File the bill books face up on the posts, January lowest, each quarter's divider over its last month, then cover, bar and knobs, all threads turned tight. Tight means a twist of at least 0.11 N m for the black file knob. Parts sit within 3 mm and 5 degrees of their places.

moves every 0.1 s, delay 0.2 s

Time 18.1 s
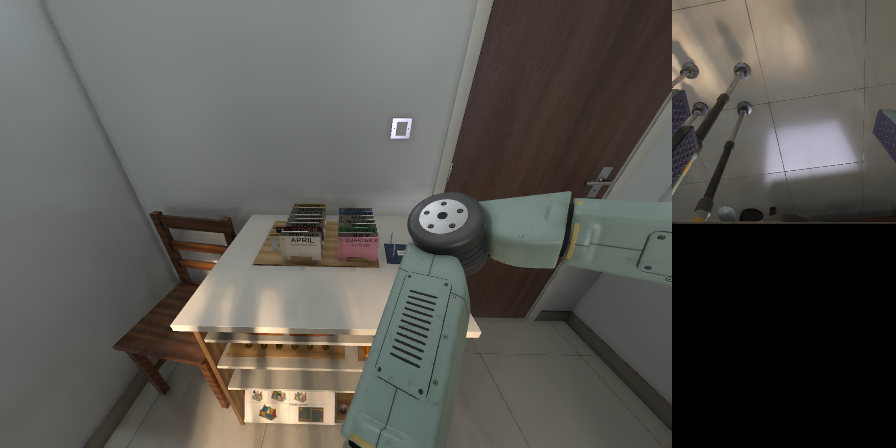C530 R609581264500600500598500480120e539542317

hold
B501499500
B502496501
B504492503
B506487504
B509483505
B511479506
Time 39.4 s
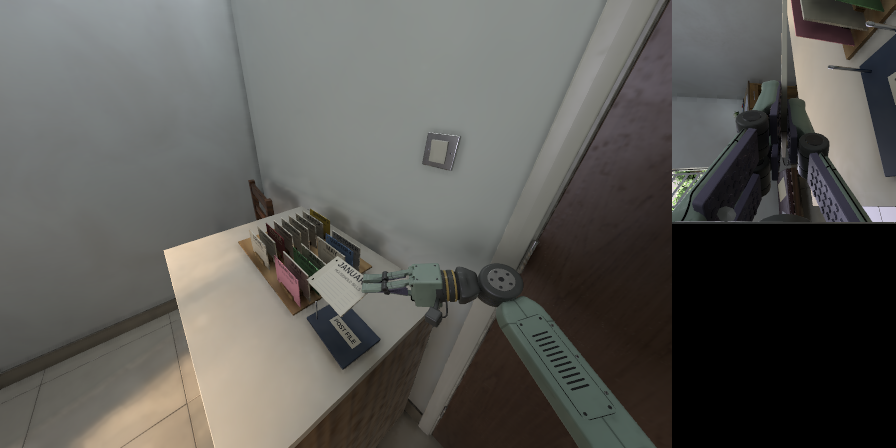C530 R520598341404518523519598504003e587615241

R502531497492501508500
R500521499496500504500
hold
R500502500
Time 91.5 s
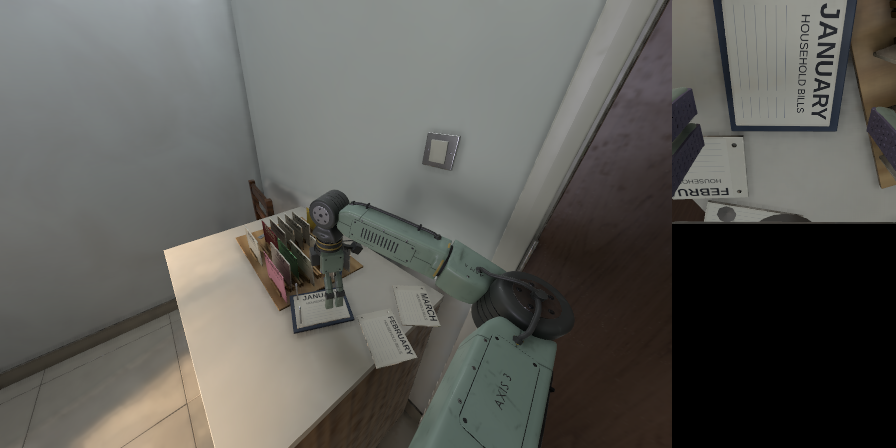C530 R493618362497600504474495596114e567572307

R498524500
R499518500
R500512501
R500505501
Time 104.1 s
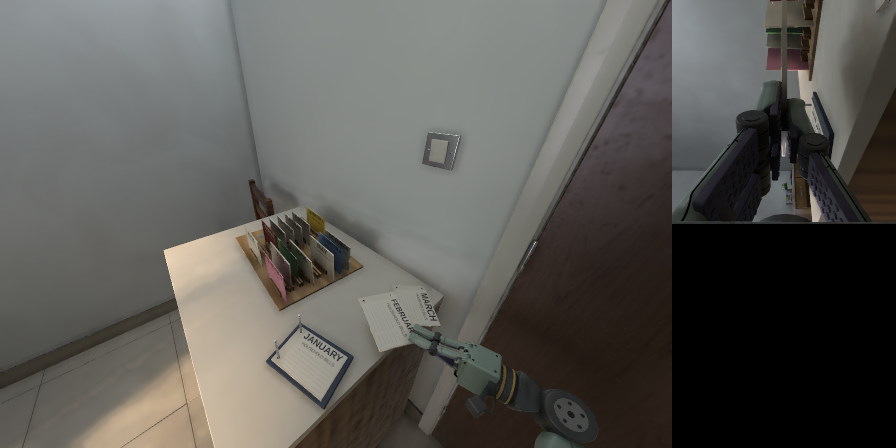C530 R544618328416501555500600500003e557650219

R452482498498481499500e522487521
R451486498498481499500e519489526
R452489498498481499500e516490530
R455492498498481499500e515490532
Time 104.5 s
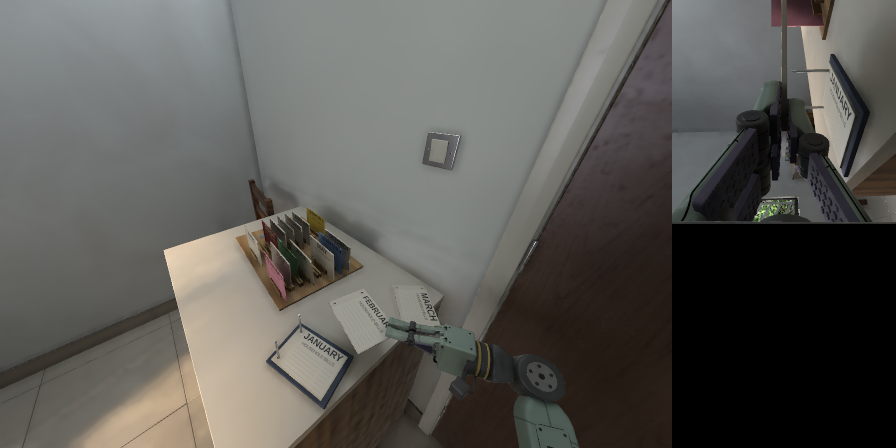C530 R526610327406504533503600497003e567644228

R461496498498481499500
R468500497498481499500
R476504498498482499500
R486509499498486499500
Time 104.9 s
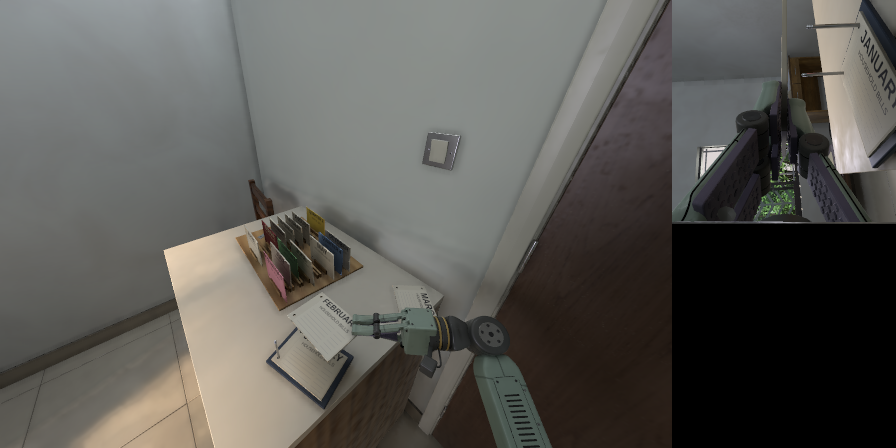C530 R508608326400507505507600495003e573640243

R494512499499491499500
R498509499499496500500
hold
hold
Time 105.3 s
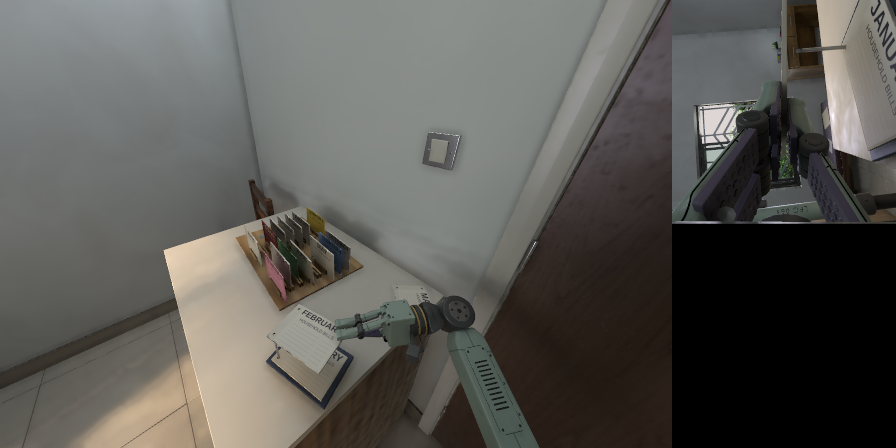C530 R503611325401508487509599494003e573639250

hold
R501501501500499499500
R502503502
R502506502
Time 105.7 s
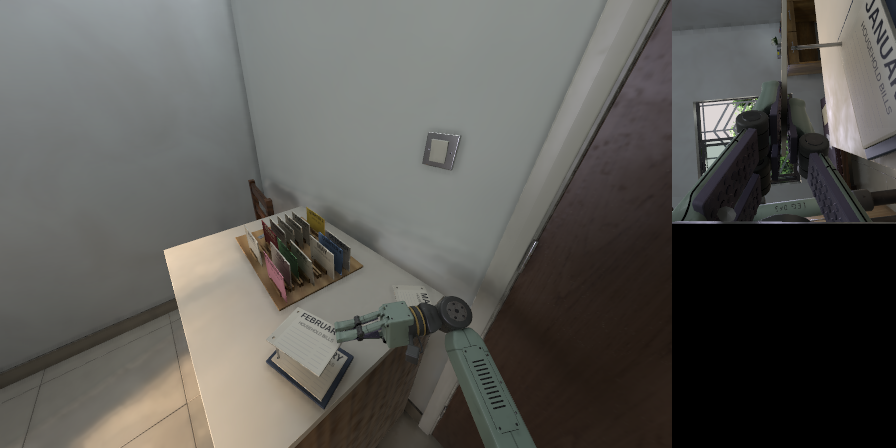C530 R503612326401509486509599494003e573639250

R501509501
R500512500e499502497
R500514500500500498500e500501496
R500510500e500500498
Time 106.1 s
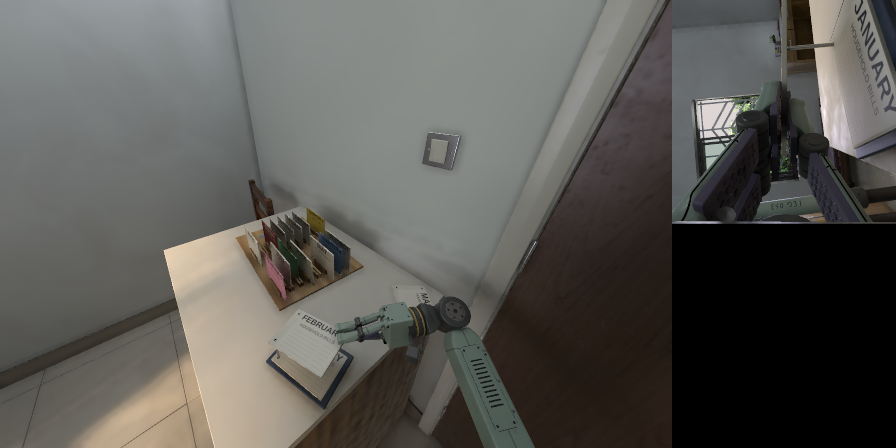C530 R504615326401509485510599494003e573640250

hold
hold
hold
R500510500499500499500
R500520501498500497500
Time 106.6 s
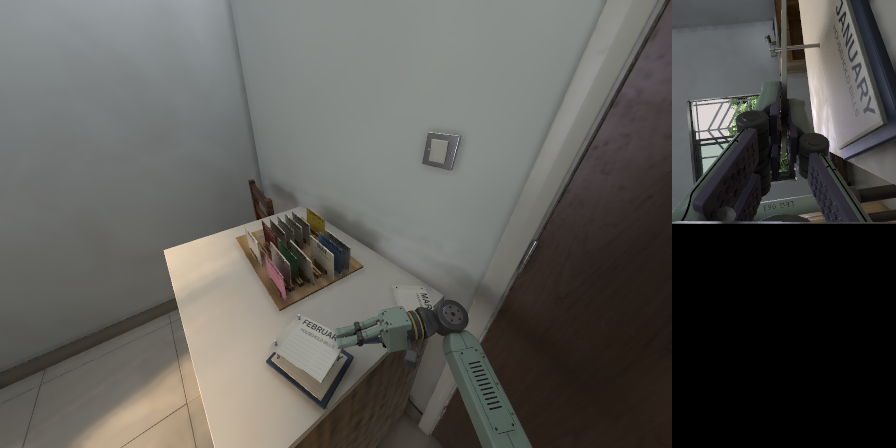C530 R504618326402510485511599494003e573640250

R500523501497500497500
R500518500498500497510
R500510500499501498508
R500503500
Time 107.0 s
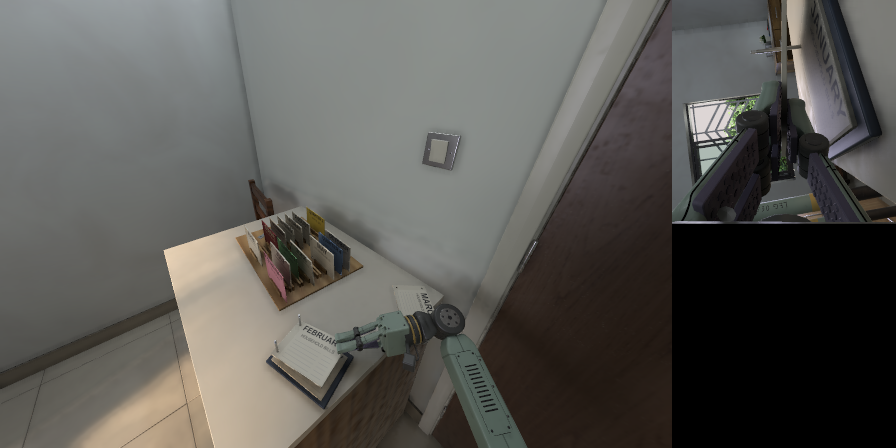C530 R503626326402513485515598491003e571642249

hold
R501500500
R508499501
R516497503
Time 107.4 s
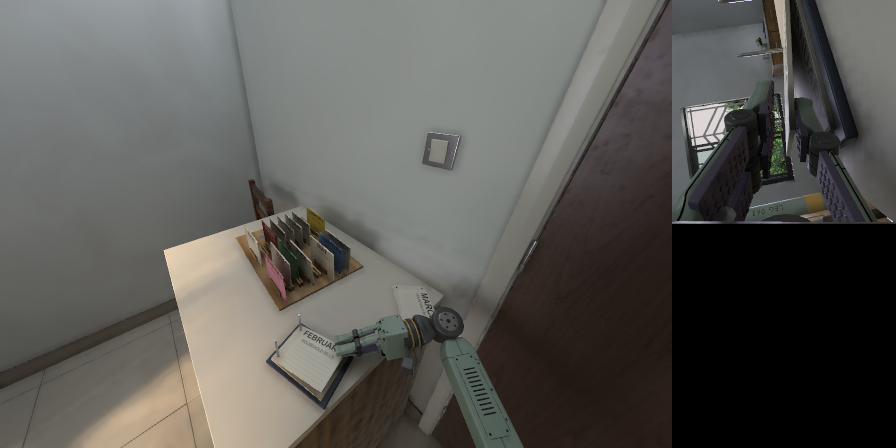C530 R504627326402514485516598491014e571642248

R524494504e509489502
R529492504e510487502
R529486504501504501500e508489496
R527482504502508501500
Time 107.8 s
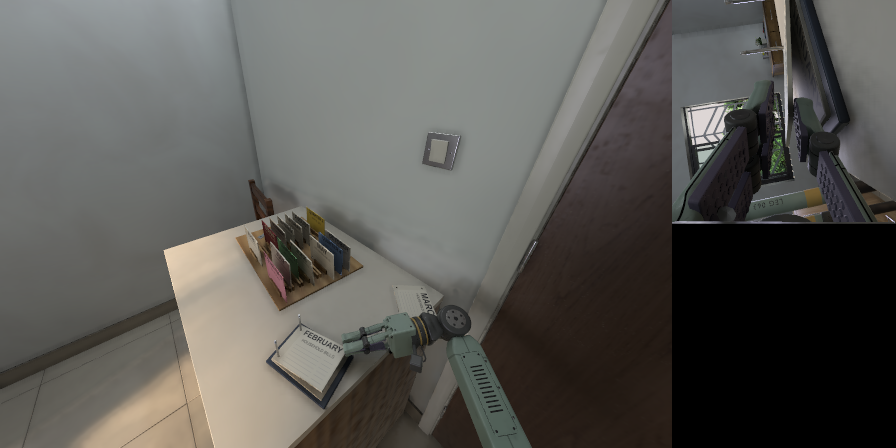C530 R513625328402514486516598491014e574638249

R530486505502514501500
R535492505503517502504
R542499506503519502500e495506473
R548505507503519502500e495505475
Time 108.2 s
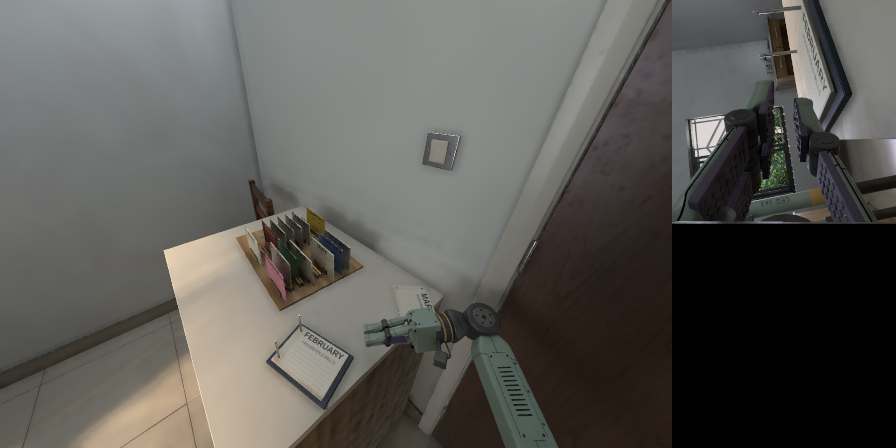C530 R526619330401513503512599491014e575637242

R552510507503519502500e494505479
R552512508503518502500e493506483
R552515508503518501500e493506487
R552518507503518501500e492506489
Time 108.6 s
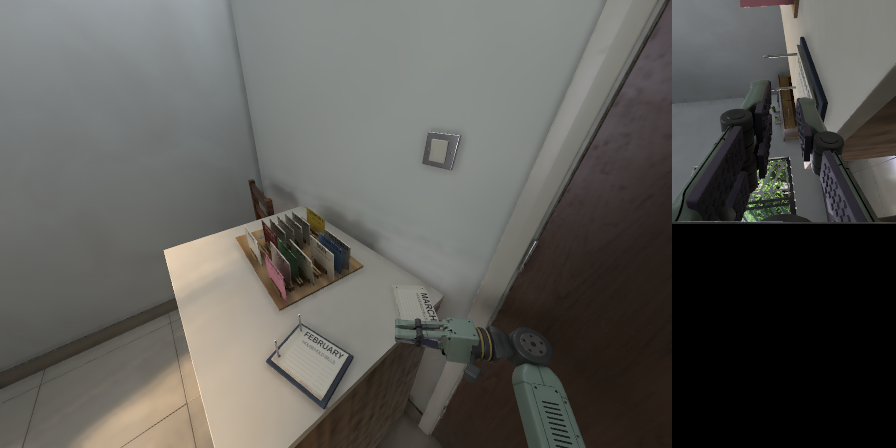C530 R544621332404509528508599493018e572639233

R550519507503519501500e491507490
R548519508503519501500e490509491
R541518508503519501500e488511492
R534516508503519502500e485514491
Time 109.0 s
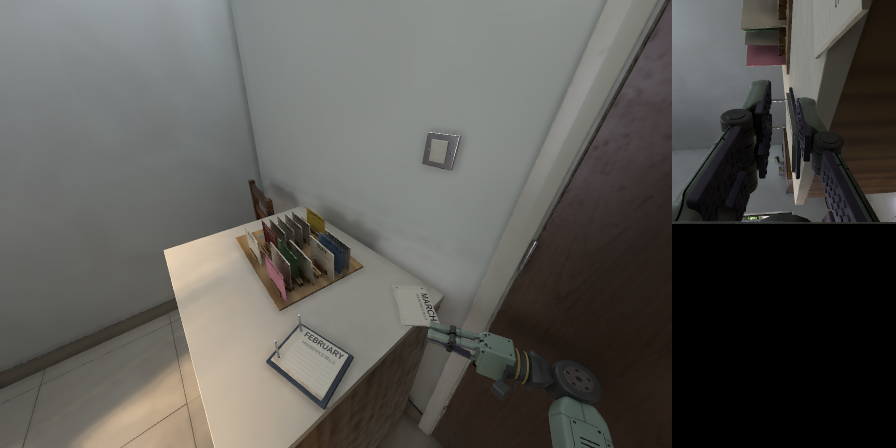C530 R567630336416505555504600496018e569642229

R523513507503519502500e479517489
R514510506503518501500
R507504504502512501500
hold
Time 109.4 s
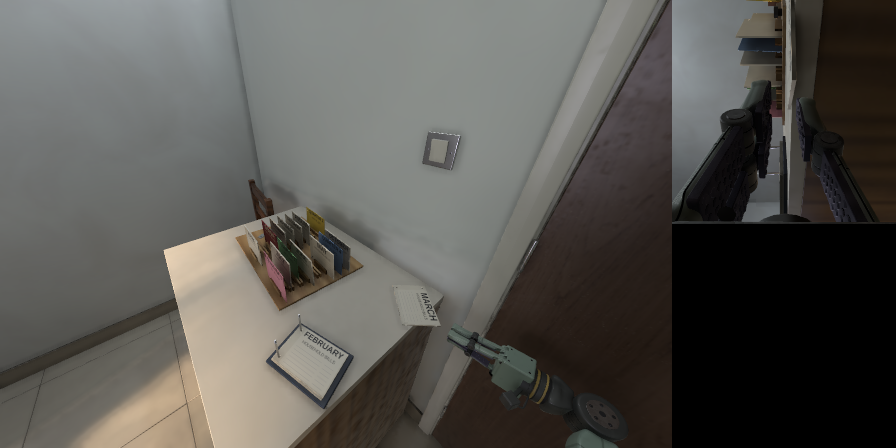C530 R578636339434500575501600500018e561649225

hold
hold
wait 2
R499500500
hold
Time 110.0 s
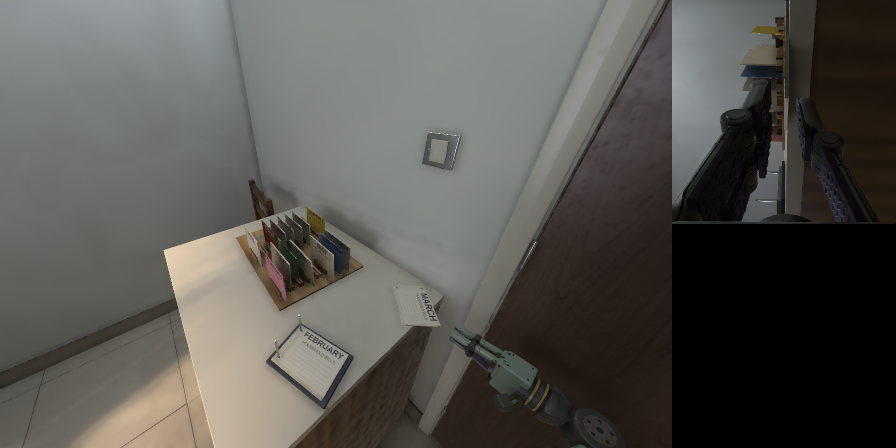C530 R579636339437500578500600501018e559651224

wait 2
R492501509
R484502517499500500500
R481503521
R484501519
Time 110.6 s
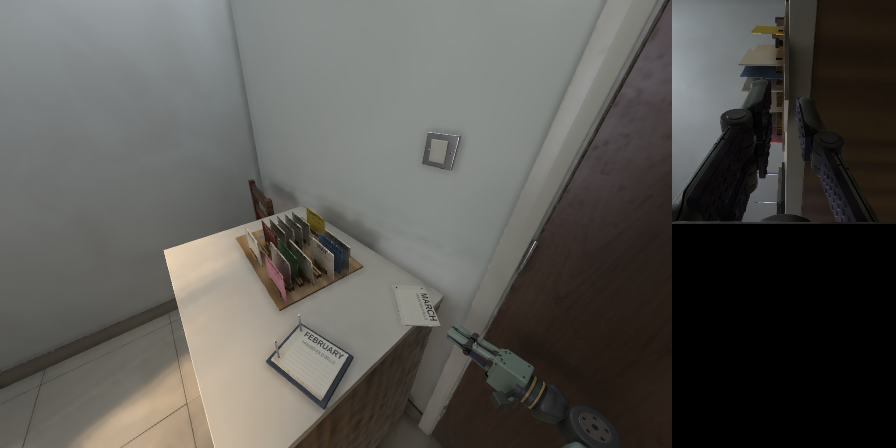C530 R576636342437500577500600500018e558652226

R488500516
R490500512e502500504
R495500506
hold
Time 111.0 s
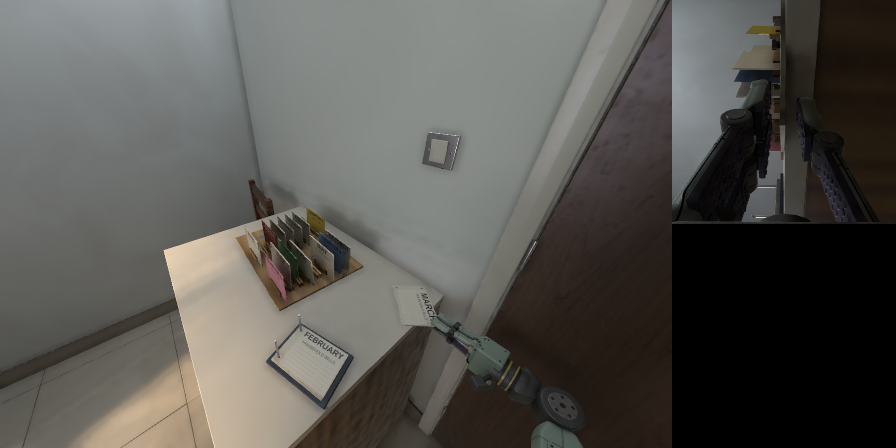C530 R570636350437500577500600500018e558652229

hold
R500500500500500500482
hold
hold
hold
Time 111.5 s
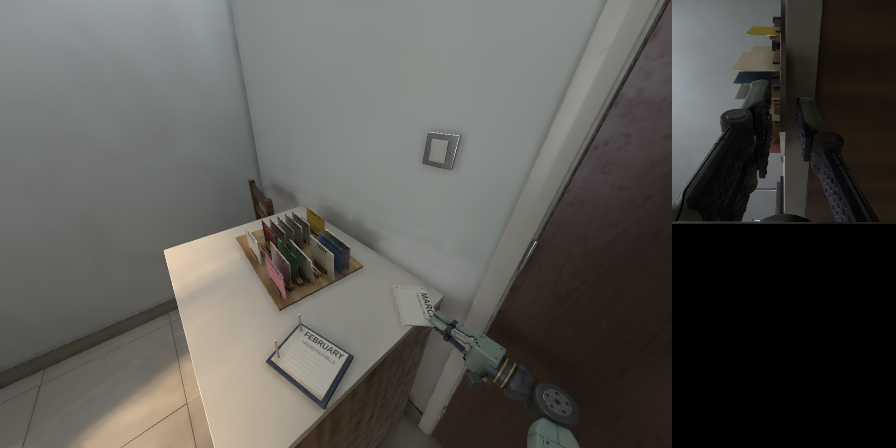C530 R570636350437500578500600500014e558652229

hold
hold
hold
hold
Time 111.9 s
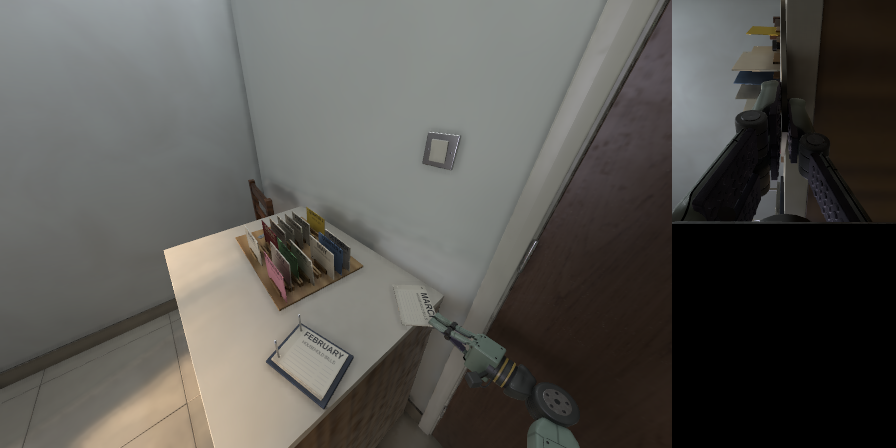C530 R570636350437500578500600500003e558652229

R500498500
R500488500
R500474500
R500461500e515486498
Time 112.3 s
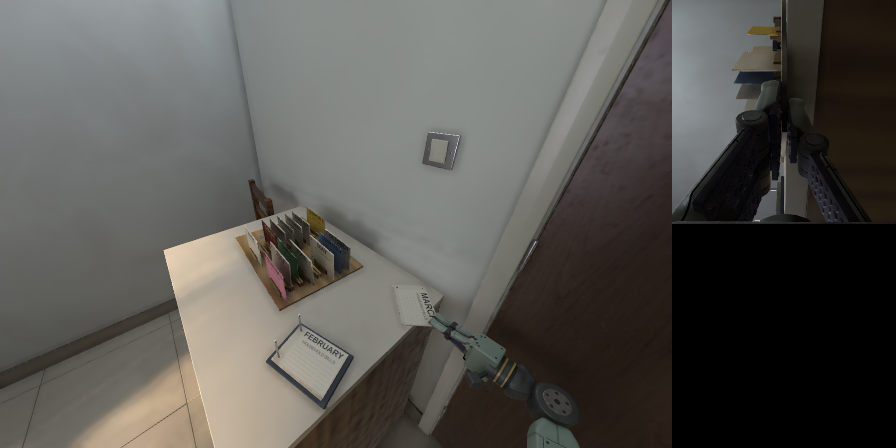C530 R569634350437500578500600500003e559652228

R500454500e518483498
R500469500
R500488500
R500499500
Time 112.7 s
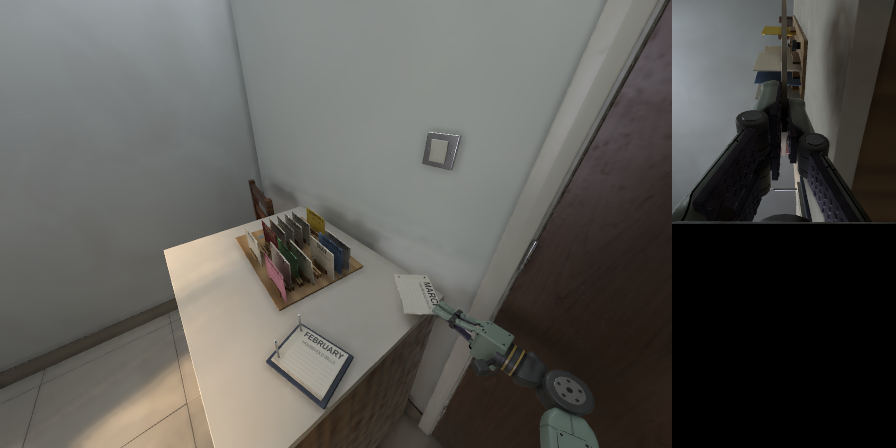C530 R570619350437501578501600499003e565646228

hold
hold
hold
hold
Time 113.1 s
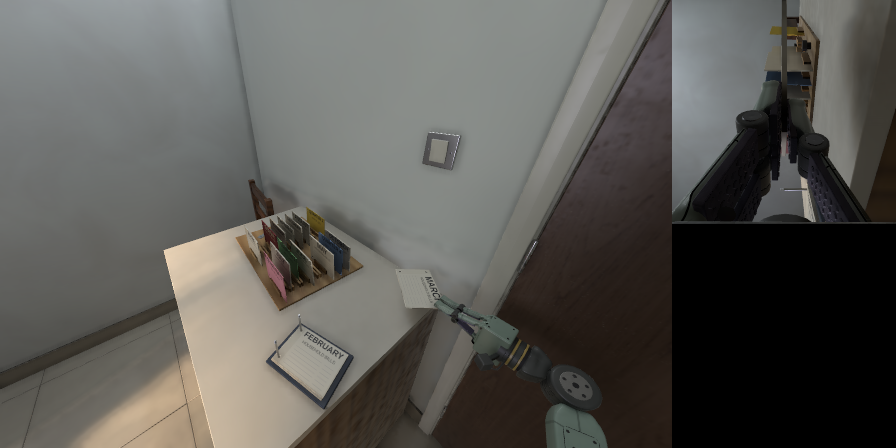C530 R570619350437500578500600500003e565646228

R501501500
hold
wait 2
R480492493499492500500
R460484486499484500500e507493501
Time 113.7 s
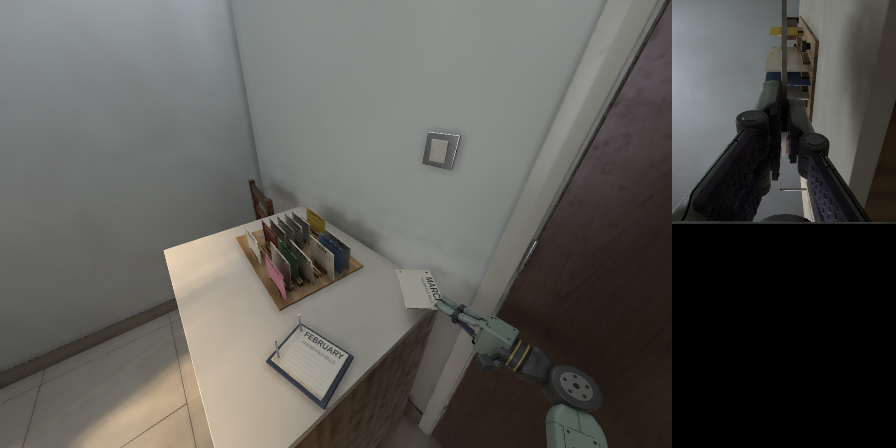C530 R570619350436500577500600500003e565646228

R448481482498481499500e508492502
R447484482498481499500e507493503
R446487481498481499500e505496505
R447489481499481499500e505497507
